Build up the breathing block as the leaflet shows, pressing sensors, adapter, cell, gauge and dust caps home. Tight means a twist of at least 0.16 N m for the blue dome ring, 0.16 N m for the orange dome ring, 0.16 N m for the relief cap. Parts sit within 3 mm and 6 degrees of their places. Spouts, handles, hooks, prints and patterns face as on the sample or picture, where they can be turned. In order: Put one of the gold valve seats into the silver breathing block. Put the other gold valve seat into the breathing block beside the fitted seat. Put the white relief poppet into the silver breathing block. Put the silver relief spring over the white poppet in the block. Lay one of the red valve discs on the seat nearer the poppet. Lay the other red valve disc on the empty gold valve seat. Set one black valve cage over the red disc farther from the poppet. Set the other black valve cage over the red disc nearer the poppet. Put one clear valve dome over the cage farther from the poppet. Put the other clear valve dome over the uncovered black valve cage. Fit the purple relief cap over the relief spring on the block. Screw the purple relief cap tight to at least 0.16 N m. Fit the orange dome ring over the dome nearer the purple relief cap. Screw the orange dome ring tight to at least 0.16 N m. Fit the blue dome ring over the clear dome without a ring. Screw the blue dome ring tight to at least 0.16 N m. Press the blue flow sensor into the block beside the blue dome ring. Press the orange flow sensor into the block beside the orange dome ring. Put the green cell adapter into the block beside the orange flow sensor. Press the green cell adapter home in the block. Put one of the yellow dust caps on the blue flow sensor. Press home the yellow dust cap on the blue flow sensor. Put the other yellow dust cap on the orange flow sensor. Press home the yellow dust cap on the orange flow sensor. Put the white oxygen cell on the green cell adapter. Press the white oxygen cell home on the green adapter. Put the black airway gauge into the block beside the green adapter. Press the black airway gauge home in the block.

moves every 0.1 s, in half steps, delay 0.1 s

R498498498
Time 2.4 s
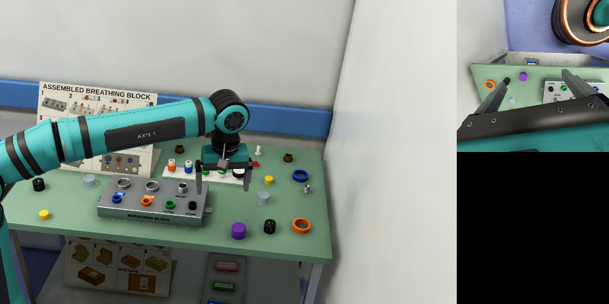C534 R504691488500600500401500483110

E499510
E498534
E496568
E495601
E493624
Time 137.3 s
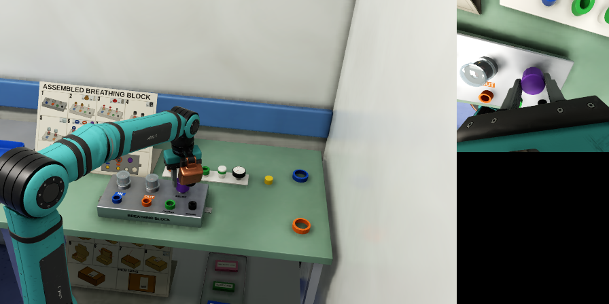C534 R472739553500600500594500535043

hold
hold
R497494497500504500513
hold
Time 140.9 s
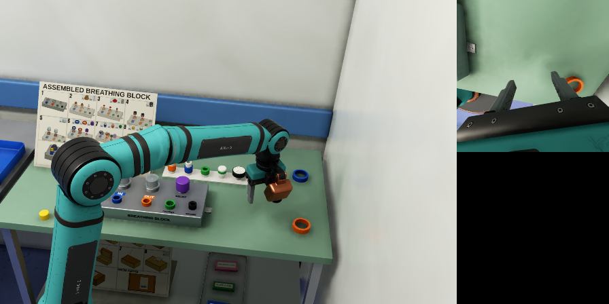C534 R539737535499600501592501539071

R637536461499496497500
R627540464
R609542467501496498500
R579538476
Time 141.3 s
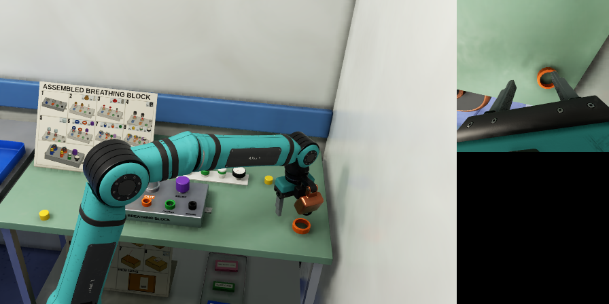C534 R560744529500600500591500541071

R549532485
R524520491
hold
hold
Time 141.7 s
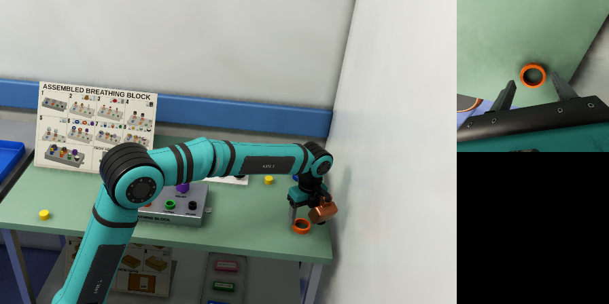C534 R569749527500600501591500542071

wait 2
R496504498
R497512496
R497522496
R497526496
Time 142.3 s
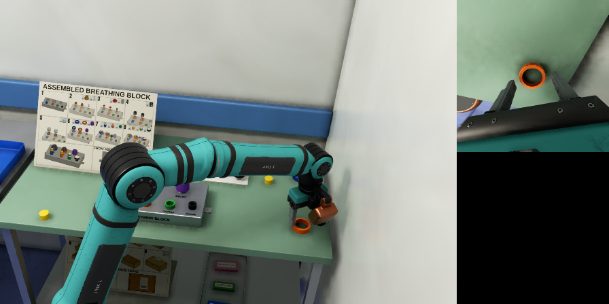C534 R569750527500600501591499542071

R498526499
R498522499500500500500
R498516499
hold
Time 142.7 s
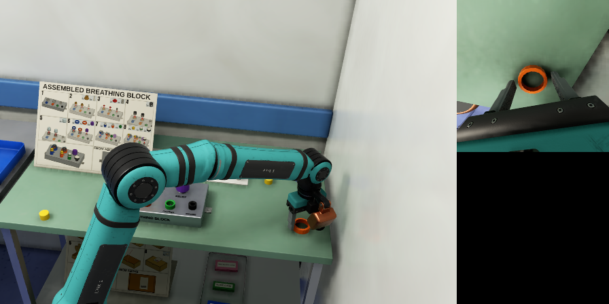C534 R569755527500600501591500542071

R499502497
hold
R499498497500500500479
hold
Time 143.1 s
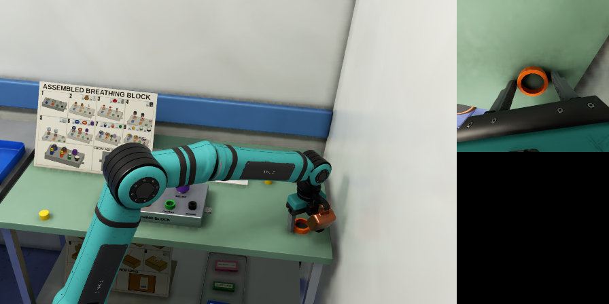C534 R569756527500600500591500542071

hold
hold
hold
R498498499500500500493
R498498499500500500504
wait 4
R494482499500498500500
R484466501500492500500
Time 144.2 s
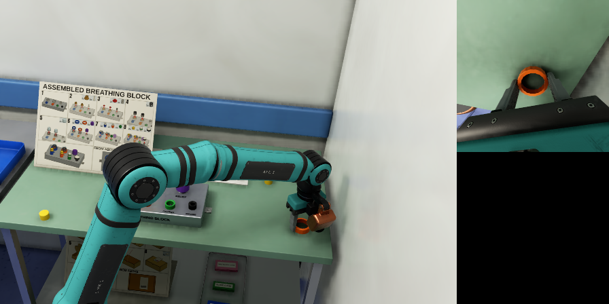C534 R569756527500600500591500542055

R455446507500478500500
R425434513500464500500
R395434520500450500500
R376440525500440500500
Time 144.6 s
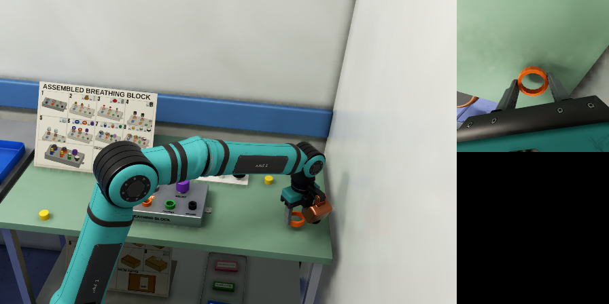C534 R561749528500600500585500553055

R367448528500434500500
R364456528502432501500
R362460527501432501500
R361462528501432502500
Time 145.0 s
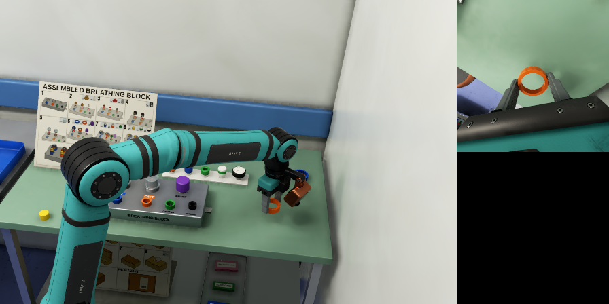C534 R541741533500600500561500580055

R360466529501432502500
R358468529500432500500
R358470530500432500500
R358472528500430500500
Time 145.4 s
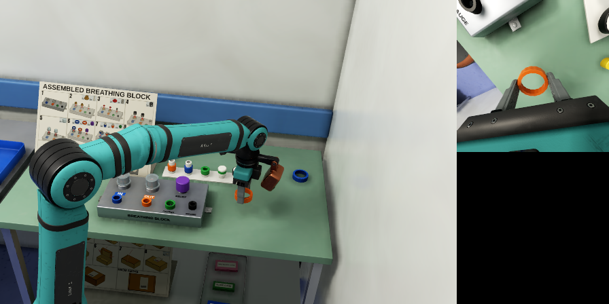C534 R519736538500600500527500596055

R359474528500430502500
R358476528500430502500
R359478528502430502500
R358478530502430502500
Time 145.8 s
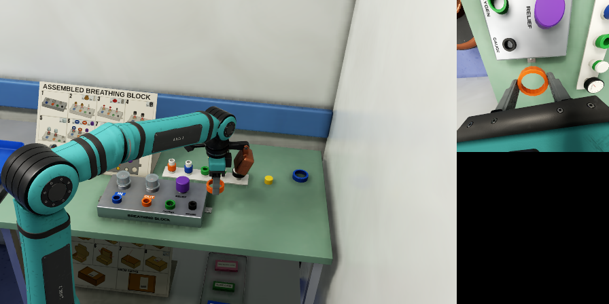C534 R496732543500600500488501599055

R357482529502430502500
R355484529501430502500
R356488531500430500500
R358490530500432500500
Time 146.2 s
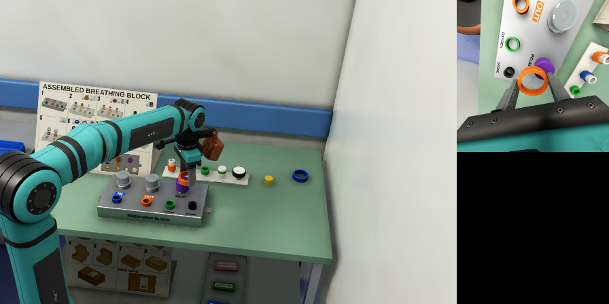C534 R474729548500600500451500587055

R367494528500436500500
R383498524502442501500
R410506518500456503500
R440510512500470503500
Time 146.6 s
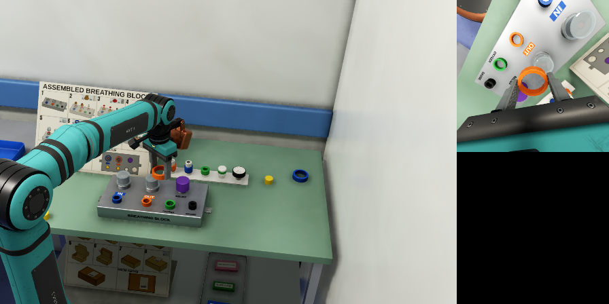C534 R453729552501600500424501565055

R467508506
hold
hold
hold
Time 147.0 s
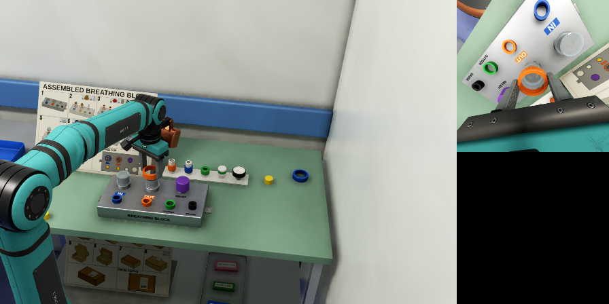C534 R447730553500600500418500557055

hold
R500506500
R500514500
R502522499
R500526497
R500528497
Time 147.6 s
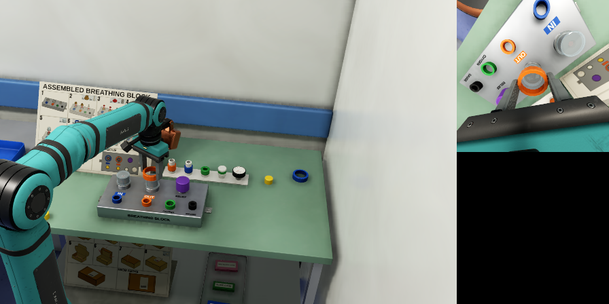C534 R447732554500600500418500557055

R499528498502500499500
R499528498
R499526498
R499528498
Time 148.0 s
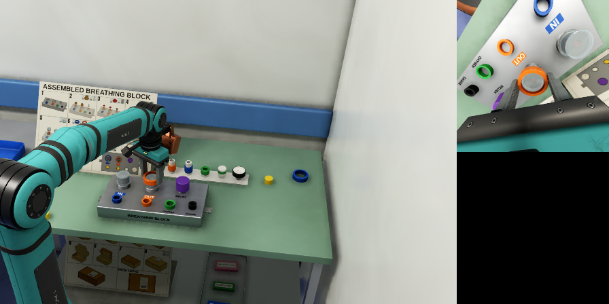C534 R447737554500600500418500557055

R499526498
R499520498
R499512498
R499506498
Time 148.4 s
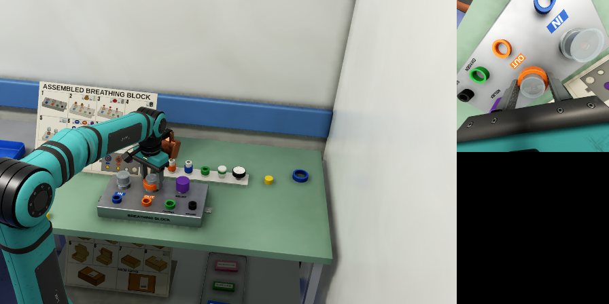C534 R447742554500600500418500557055

hold
hold
R499504498500528500500
R499504498500558500500
R499504498500592500500
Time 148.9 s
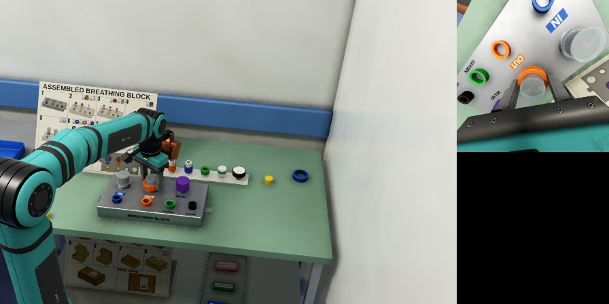C534 R447742554500600500422500562055

R499504499500614500500
R498504499500626500500
R498504499500630500500
R498504499500632500500
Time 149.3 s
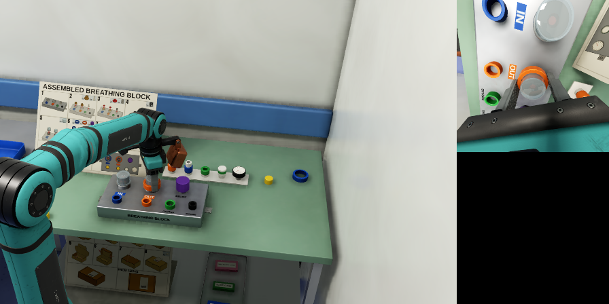C534 R447742554500600500471500596055

R498504500500632500500
R498504498500634500500
R498504498500634500500
R497504499500634500500
